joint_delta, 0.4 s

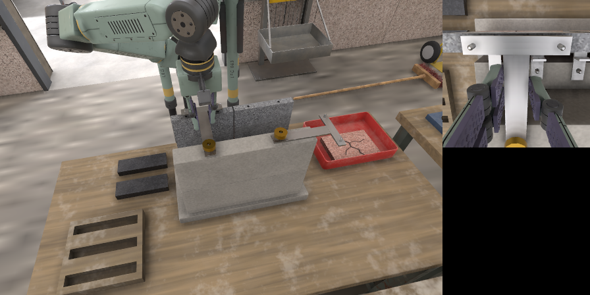R joints 51 118 -63 112 -50 104 57, 566 95 285, -8 -2 -100, -26 97 0, 25. Torso joints 598. Base. Camera 1032 190 711, -66 -8 -75, -8 100 -4

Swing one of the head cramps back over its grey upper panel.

R523492518539475471509475 B500500500
